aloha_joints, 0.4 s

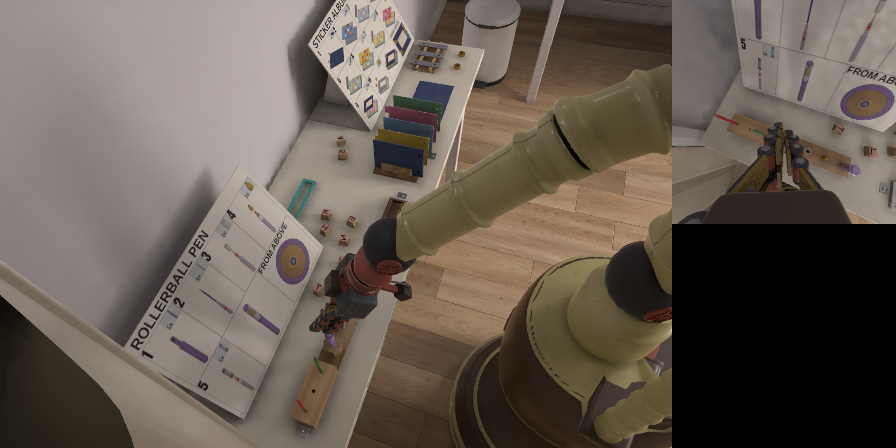R joints -35 -5 23 116 9 18 -8, 476 326 152, 36 31 -88, 59 -81 -4, 2. Torso joints 63. Camera 180 545 997, 39 -40 -83, -82 -56 -11
[-0.608, -0.081, 0.403, 2.019, 0.149, 0.308, -0.142, 0.01, 0.063]

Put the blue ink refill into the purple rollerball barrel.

[-0.608, -0.081, 0.404, 2.020, 0.151, 0.307, -0.144, 0.17, 0.063]
